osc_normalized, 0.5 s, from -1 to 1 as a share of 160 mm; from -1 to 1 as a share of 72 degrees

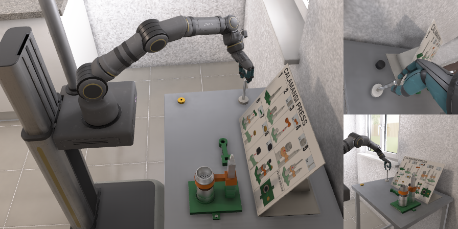R 611 122 945, 0 0 -100, 50 -87 0, 13, tips 13 21 105, 13 57 105, 5 37 62. Base. Camera 383 -985 1896, -4 70 -71, 100 -1 -8

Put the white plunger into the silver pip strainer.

[0.001, 0.003, -0.073, 0.000, 0.000, 0.000, 0.68, 0.000, 0.000, 0.000, 0.000, 0.000, 0.000, 0.000, 0.000, 0.000, 0.000, 0.000, 0.000]
